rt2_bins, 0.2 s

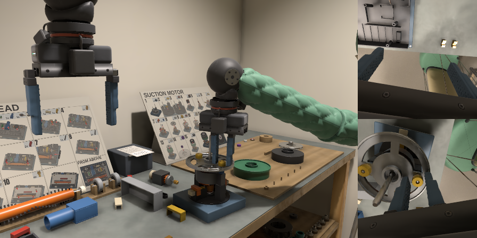R 487 33 962, 0 -1 -100, -90 -43 0, 26. L 457 407 1106, 0 0 -100, 0 -100 0, 110. Base. Camera -29 580 1204, 77 -61 -18, -62 -79 1

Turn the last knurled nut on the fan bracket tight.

0 128 129 137 128 129 156 195 128 128 128 128 128 128 0 128 128 128
